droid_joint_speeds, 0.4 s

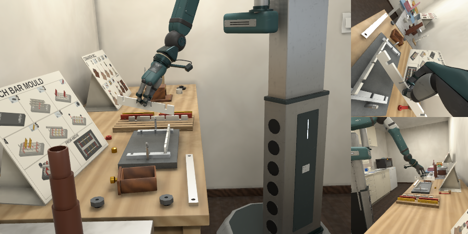R joints -94 64 91 -19 -32, 23 640 144, 31 21 -93, -49 87 4, 0, tips 15 39 124, 20 55 125, 4 54 125. Torso joints 869. Base. Camera -1058 1209 412, 81 -52 -26, -55 -84 -5

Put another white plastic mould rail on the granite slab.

[0.00, 0.00, 0.00, 0.00, 0.00, 1.00, 0.000, 0.000, 0.000, 0.000, 0.000, 0.000, 0.000, 0.000, 0.000, 0.000, -0.314, 0.026, -0.429]
